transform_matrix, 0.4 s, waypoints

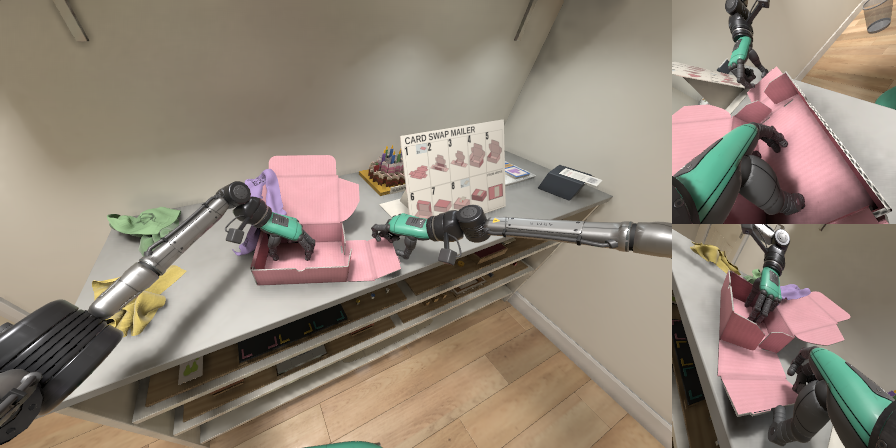R 553 -196 37, 20 24 -95, 57 76 32, 29, tips 15 16 107, 16 78 108, 6 43 74, -10 40 66, -21 39 60. L 565 62 17, 2 0 -100, 0 100 0, 70, tips 15 -3 125, 24 -89 125, 6 -88 125, -10 -40 67, -21 -39 60. Base. Head -6 33. Camera 146 -10 490, 75 -8 -66, -10 -99 1
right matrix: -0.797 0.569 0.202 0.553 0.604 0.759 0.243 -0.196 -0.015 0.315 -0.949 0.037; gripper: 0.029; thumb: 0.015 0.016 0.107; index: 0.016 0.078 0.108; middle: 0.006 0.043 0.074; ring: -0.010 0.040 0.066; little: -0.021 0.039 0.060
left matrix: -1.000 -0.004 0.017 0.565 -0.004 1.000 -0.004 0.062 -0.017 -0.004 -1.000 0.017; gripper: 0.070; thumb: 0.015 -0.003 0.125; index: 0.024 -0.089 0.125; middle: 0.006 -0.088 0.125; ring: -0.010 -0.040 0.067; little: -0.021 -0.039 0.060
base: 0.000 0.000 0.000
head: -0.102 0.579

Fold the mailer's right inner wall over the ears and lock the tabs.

right matrix: -0.798 0.549 0.250 0.554 0.603 0.733 0.314 -0.172 -0.011 0.401 -0.916 0.058; gripper: 0.026; thumb: 0.019 0.019 0.105; index: 0.015 0.078 0.108
left matrix: -1.000 0.000 0.008 0.565 0.000 1.000 -0.006 0.064 -0.008 -0.006 -1.000 0.004; gripper: 0.055; thumb: 0.012 -0.012 0.124; index: 0.023 -0.088 0.125; middle: 0.007 -0.092 0.126; little: -0.021 -0.039 0.059
base: 0.000 0.000 0.001
head: -0.099 0.579
